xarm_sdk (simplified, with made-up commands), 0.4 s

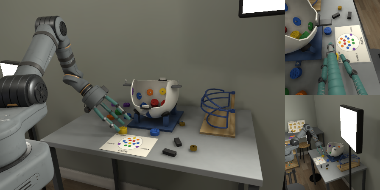R 574 -44 49, 11 -69 -71, -79 -49 36, 61. Base. Camera -196 -488 437, 88 38 -29, 38 -92 -7
arm.set_servo_cartesian([573.5, -43.9, 49.5, 153.1, -37.2, -41.1])
arm.set_gripper_position(407)
base.move(0.0, 0.0, 0.0)

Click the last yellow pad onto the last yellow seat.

arm.set_servo_cartesian([573.8, -50.4, 33.3, 153.3, -37.1, -41.3])
base.move(0.0, -0.1, 0.0)
